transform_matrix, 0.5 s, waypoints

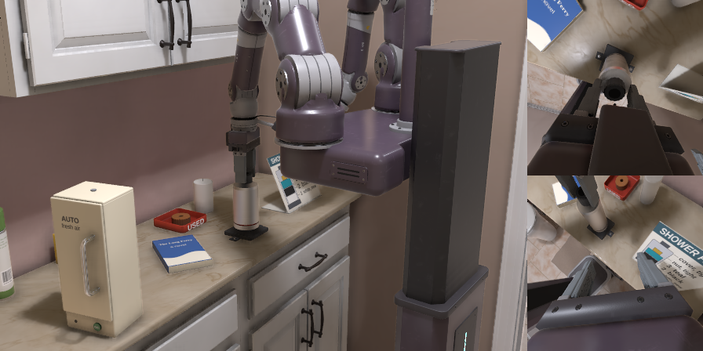R 345 -227 208, 34 46 -82, 80 -60 0, 75. L 414 -43 161, -1 0 -100, 29 -96 -1, 49. Base. Camera -566 1116 614, 60 -75 -29, -79 -62 -1
right matrix: 0.489 0.803 0.340 0.345 0.658 -0.596 0.461 -0.227 0.573 -0.002 -0.820 0.208; gripper: 0.075
left matrix: 0.958 0.288 -0.006 0.414 0.288 -0.958 0.004 -0.043 -0.004 -0.006 -1.000 0.161; gripper: 0.049
base: 0.000 0.000 0.000

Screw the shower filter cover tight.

right matrix: 0.488 0.805 0.338 0.345 0.659 -0.594 0.462 -0.227 0.572 -0.003 -0.820 0.208
left matrix: 0.177 0.984 -0.004 0.414 0.984 -0.177 0.007 -0.043 0.006 -0.006 -1.000 0.161
